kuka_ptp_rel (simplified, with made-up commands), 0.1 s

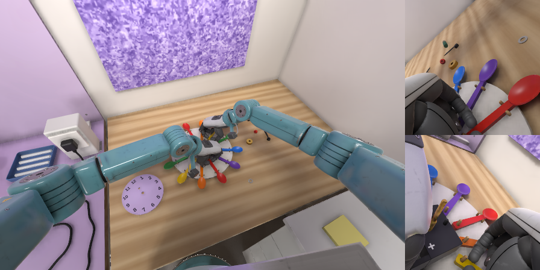R joints 57 25 -65 63 78 -45 -23, 569 -108 5, -8 12 -99, 67 74 3, 1, tips 18 34 106, 19 56 108, 6 44 68. L joints 59 8 -82 76 52 -45 2, 461 -93 6, 1 -2 -100, -41 91 -2, 1, tips 17 -34 106, 19 -56 108, 6 -44 70. Torso joints 329. Base. Head -9 51. Camera 135 -12 579, 62 -10 -78, -15 -99 0

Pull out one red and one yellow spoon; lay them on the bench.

R: PTP_REL {A1 0.11, A2 0.19, A3 0.00, A4 0.48, A5 -0.18, A6 -0.18, A7 0.44}
R: GRIP(0.0)
R: SET_thumb({thumb_x 0.1, thumb_y 1.1, thumb_z -0.9})
R: SET_index({index_x 0.0, index_y -1.0, index_z -0.9})
R: SET_middle({middle_x 0.0, middle_y 0.0, middle_z -1.6})
L: PTP_REL {A1 0.15, A2 0.15, A3 0.12, A4 0.35, A5 0.12, A6 -0.09, A7 -0.04}
L: GRIP(0.0)
L: SET_thumb({thumb_x 0.0, thumb_y -1.5, thumb_z -0.8})
L: SET_index({index_x 1.2, index_y 0.8, index_z -0.7})
L: SET_middle({middle_x 0.0, middle_y -0.1, middle_z -1.9})
